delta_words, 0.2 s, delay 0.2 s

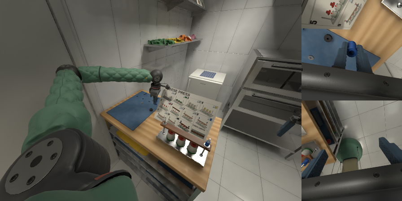R 567 341 219, 0 100 0, 74 0 -67, 110. L 34 453 639, 0 100 1, -33 1 -94, 19. Base. Head 42 34. Camera 1541, 0 57 82, 100 0 0

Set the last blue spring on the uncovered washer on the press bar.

R right 0 L right 33 up 34 near 96 tipaway 0 close 4 B500500500
